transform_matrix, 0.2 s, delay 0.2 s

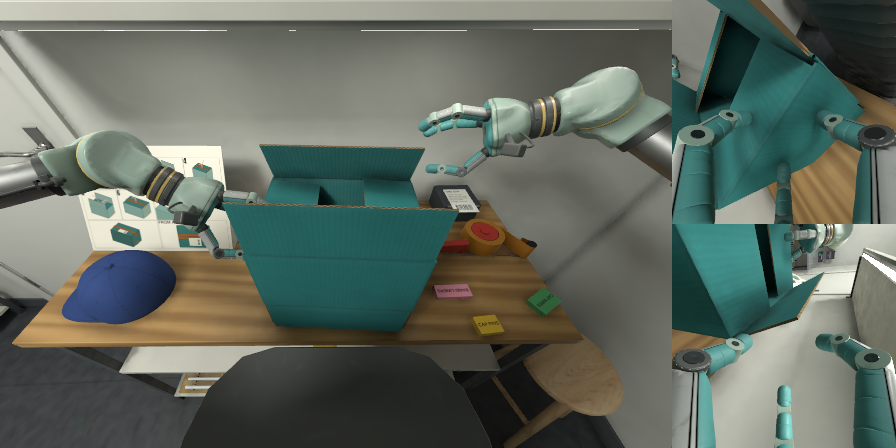R 546 -181 1158, 26 89 -37, 59 16 79, 80, tips 0 -48 147, 42 24 146, -41 24 147. L 423 145 1039, 0 -77 -64, -87 32 -38, 80, tips 0 48 146, 41 -24 146, -41 -24 147. Base. Head 0 45. Camera 107 -1 1375, 71 0 -71, 0 -100 0
right matrix: -0.769 0.585 0.256 0.546 0.421 0.164 0.892 -0.181 0.480 0.794 -0.373 1.158; gripper: 0.080; thumb: 0.000 -0.048 0.147; index: 0.042 0.024 0.146; middle: -0.041 0.024 0.147
left matrix: -0.499 -0.867 -0.002 0.423 -0.553 0.320 -0.769 0.145 0.667 -0.383 -0.639 1.039; gripper: 0.080; thumb: 0.000 0.048 0.146; index: 0.041 -0.024 0.146; middle: -0.041 -0.024 0.147
base: 0.000 0.000 0.000
head: 0.001 0.782

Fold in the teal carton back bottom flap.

right matrix: -0.755 0.451 0.476 0.532 0.543 0.022 0.840 -0.161 0.368 0.892 -0.261 1.231; gripper: 0.081; index: 0.042 0.023 0.147
left matrix: -0.496 -0.868 -0.001 0.423 -0.558 0.320 -0.766 0.146 0.665 -0.379 -0.643 1.037; gripper: 0.064; index: 0.033 -0.020 0.146; middle: -0.041 -0.025 0.147
head: 0.002 0.781
